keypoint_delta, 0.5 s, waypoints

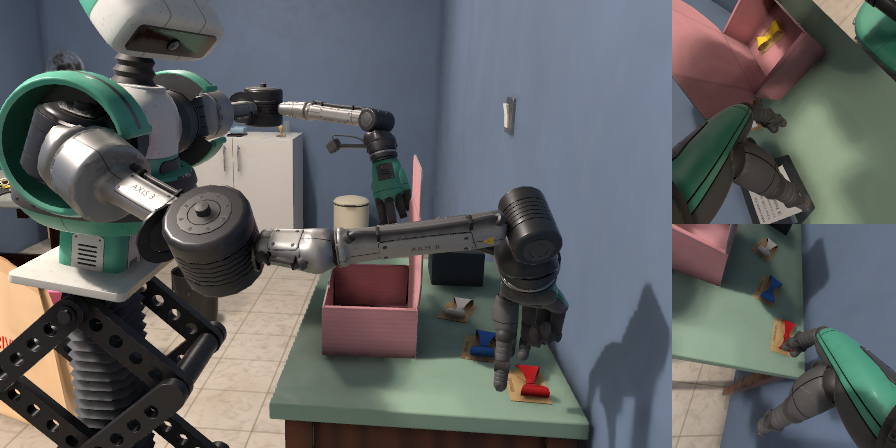R 219 354 695, -6 100 -5, 43 7 90, 92, tips 15 -7 125, 24 100 125, 6 100 125, -10 40 66, -21 39 60. L 120 323 1270, 25 92 29, 1 -30 95, 92, tips 15 7 125, 24 -100 126, 7 -100 125, -10 -40 66, -21 -39 60. Base. Camera 450, 0 25 97, 100 -1 0

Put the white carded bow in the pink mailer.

R510544608646488492583470503t500500499i500500500m500500500r500499500l501500501 L575512495541520448492490456t500500500i500501500m500500500l500500500 B500500500
